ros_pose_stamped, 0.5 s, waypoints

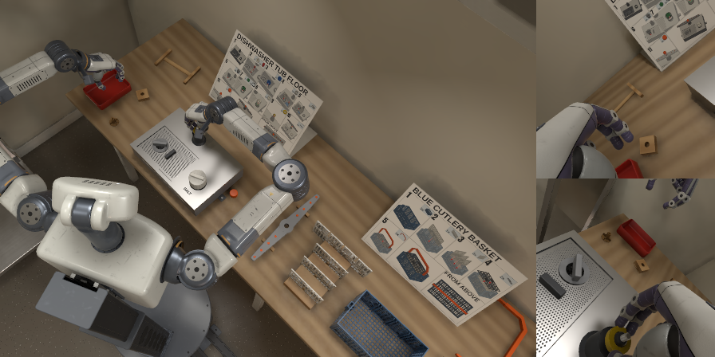R 555 5 149, 0 -1 -100, 25 97 -1, 24, tips 15 28 124, 24 67 126, 6 65 125, -10 42 56, -22 42 51. L 576 329 218, 0 0 -100, -88 47 0, 46, tips 15 -16 124, 24 -78 125, 6 -77 125, -10 -40 66, -21 -39 59. Base. Camera -139 -394 1478, 41 7 -91, 34 -94 8
right_pose: {position: {x: 0.5553, y: 0.0053, z: 0.1495}, orientation: {x: 0.128, y: 0.992, z: -0.004, w: 0.002}}
right_gripper: {position: 0.0236}
right_thumb: {thumb_x: 0.0153, thumb_y: 0.0275, thumb_z: 0.1242}
right_index: {index_x: 0.0235, index_y: 0.0668, index_z: 0.1255}
right_middle: {middle_x: 0.0063, middle_y: 0.0654, middle_z: 0.1251}
right_ring: {ring_x: -0.0104, ring_y: 0.0422, ring_z: 0.0561}
right_little: {little_x: -0.0221, little_y: 0.0422, little_z: 0.0509}
left_pose: {position: {x: 0.5764, y: 0.3295, z: 0.2184}, orientation: {x: 0.516, y: -0.856, z: 0.001, w: 0.002}}
left_gripper: {position: 0.0464}
left_thumb: {thumb_x: 0.0155, thumb_y: -0.0160, thumb_z: 0.1242}
left_index: {index_x: 0.0237, index_y: -0.0776, index_z: 0.1251}
left_middle: {middle_x: 0.0060, middle_y: -0.0772, middle_z: 0.1249}
left_ring: {ring_x: -0.0096, ring_y: -0.0404, ring_z: 0.0656}
left_little: {little_x: -0.0215, little_y: -0.0392, little_z: 0.0594}
base: {forward: 0.0000, left: 0.0000, turn_left: 0.000}

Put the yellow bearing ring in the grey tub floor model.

right_pose: {position: {x: 0.5552, y: 0.0054, z: 0.1389}, orientation: {x: 0.128, y: 0.992, z: -0.003, w: 0.002}}
right_gripper: {position: 0.0092}
right_thumb: {thumb_x: 0.0146, thumb_y: 0.0302, thumb_z: 0.1236}
right_index: {index_x: 0.0233, index_y: 0.0650, index_z: 0.1249}
right_middle: {middle_x: 0.0064, middle_y: 0.0637, middle_z: 0.1250}
right_ring: {ring_x: -0.0106, ring_y: 0.0424, ring_z: 0.0560}
right_little: {little_x: -0.0217, little_y: 0.0422, little_z: 0.0507}
left_pose: {position: {x: 0.5766, y: 0.3294, z: 0.2183}, orientation: {x: 0.516, y: -0.856, z: 0.000, w: 0.002}}
left_gripper: {position: 0.0461}
left_thumb: {thumb_x: 0.0154, thumb_y: -0.0161, thumb_z: 0.1242}
left_index: {index_x: 0.0237, index_y: -0.0774, index_z: 0.1251}
left_middle: {middle_x: 0.0058, middle_y: -0.0778, middle_z: 0.1252}
left_ring: {ring_x: -0.0096, ring_y: -0.0404, ring_z: 0.0657}
left_little: {little_x: -0.0213, little_y: -0.0393, little_z: 0.0595}
